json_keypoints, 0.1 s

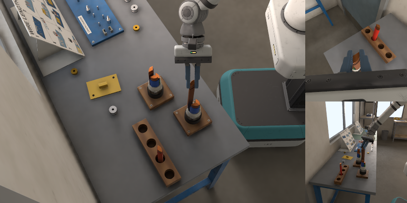R 498 320 282, 1 71 -70, 100 -2 0, 15. Camera 586 824 1268, 3 -41 -91, -100 1 -4
{"arm": {"points": [496.2, 234.7, 366.3, 480.4, 320.5, 282.1, 515.1, 319.9, 282.1]}}

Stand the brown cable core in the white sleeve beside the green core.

{"arm": {"points": [494.8, 234.6, 366.5, 486.4, 320.3, 282.4, 506.4, 320.0, 282.4]}}
